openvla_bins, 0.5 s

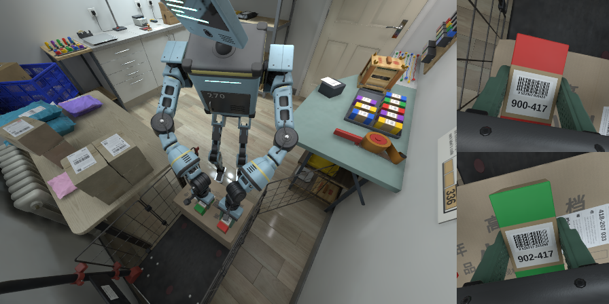R -131 279 866, -4 69 72, -83 -43 36, 51. L -11 347 802, -21 84 51, -82 -43 38, 51. Base. Camera 1490, -2 -64 -77

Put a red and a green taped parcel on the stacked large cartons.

129 155 162 127 128 128 111 128 155 161 129 127 129 109 128 128 128
